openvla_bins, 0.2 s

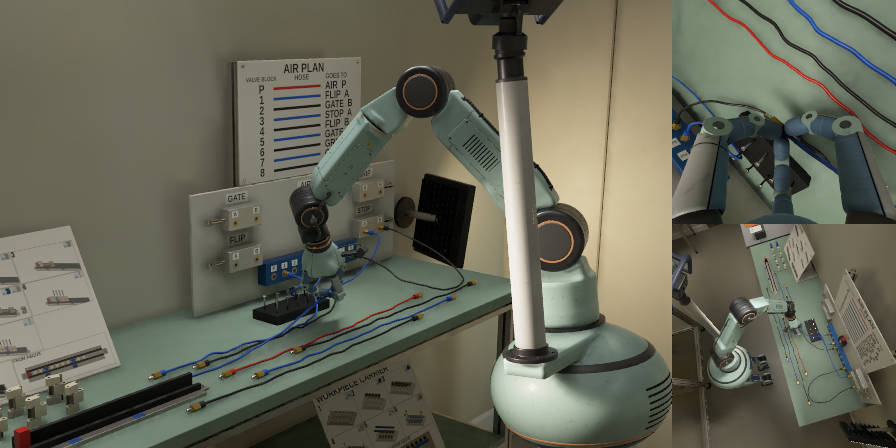R -8 162 2032, 20 78 59, -51 60 -62, 8, tips 0 -11 129, 11 3 132, -13 4 132. Base. Camera 659, 1 -98 -21

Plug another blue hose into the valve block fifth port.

144 110 153 126 102 148 0 128 128 128 128 128 128 128 128 128 128 128 128
